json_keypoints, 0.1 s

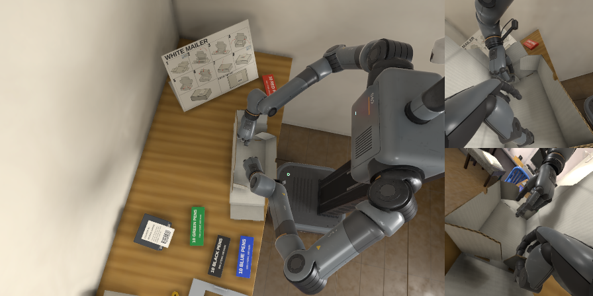R 465 -94 37, 14 -1 -99, 16 99 2, 0, tips 16 36 106, 24 50 109, 6 46 61, -14 43 56. L 411 62 67, 0 0 -100, -37 93 0, 46, tips 17 -4 124, 27 -90 126, 6 -44 71, -13 -40 64. Base. Camera 487 405 1309, 5 -33 -94, -99 -15 -1
{"right": {"points": [447.8, -92.7, 156.0, 463.6, -103.6, 37.2, 466.9, -83.8, 37.5], "thumb": [16.4, 36.2, 105.9], "index": [24.2, 50.3, 109.3], "middle": [5.6, 45.6, 60.6], "ring": [-13.6, 43.0, 56.3]}, "left": {"points": [410.2, 61.6, 187.1, 398.4, 92.1, 67.0, 423.0, 31.0, 67.1], "thumb": [17.0, -4.4, 124.4], "index": [27.5, -90.0, 125.8], "middle": [5.6, -43.6, 71.4], "ring": [-13.2, -40.4, 63.7]}, "base": [0.0, 0.0, 0.000]}

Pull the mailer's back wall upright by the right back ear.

{"right": {"points": [450.3, -94.6, 138.8, 462.0, -106.0, 19.5, 465.2, -85.9, 19.6], "thumb": [21.3, 58.2, 94.8], "index": [23.3, 30.6, 91.1], "middle": [5.6, 45.0, 63.6], "ring": [-13.5, 43.0, 56.3]}, "left": {"points": [413.3, 61.3, 185.1, 402.5, 87.2, 65.1, 423.3, 35.2, 65.1], "thumb": [17.0, -12.4, 111.3], "index": [26.5, -82.0, 114.8], "middle": [5.6, -43.9, 75.3], "ring": [-13.3, -39.8, 66.7]}}
